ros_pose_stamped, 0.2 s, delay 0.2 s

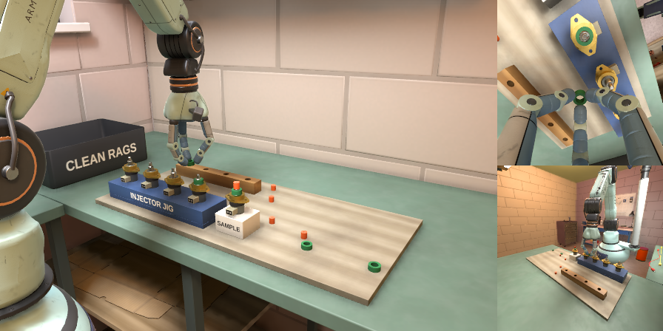R 371 205 123, 0 0 -100, -73 69 0, 16, tips 0 -16 146, 14 8 147, -14 8 147. Base. Camera -40 -561 398, 57 76 -33, 79 -61 -2
pose: {position: {x: 0.3711, y: 0.2050, z: 0.1228}, orientation: {x: -0.396, y: 0.918, z: 0.000, w: 0.001}}
gripper: {position: 0.0163}
thumb: {thumb_x: 0.0000, thumb_y: -0.0163, thumb_z: 0.1465}
index: {index_x: 0.0137, index_y: 0.0085, index_z: 0.1466}
middle: {middle_x: -0.0137, middle_y: 0.0082, middle_z: 0.1465}
base: {forward: 0.0000, left: 0.0000, turn_left: 0.000}

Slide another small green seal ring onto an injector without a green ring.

pose: {position: {x: 0.3267, y: 0.2005, z: 0.1389}, orientation: {x: -0.396, y: 0.918, z: 0.001, w: -0.003}}
gripper: {position: 0.0012}
thumb: {thumb_x: 0.0000, thumb_y: -0.0137, thumb_z: 0.1454}
index: {index_x: 0.0108, index_y: 0.0068, index_z: 0.1455}
middle: {middle_x: -0.0116, middle_y: 0.0066, middle_z: 0.1452}
base: {forward: -0.0001, left: 0.0000, turn_left: 0.000}
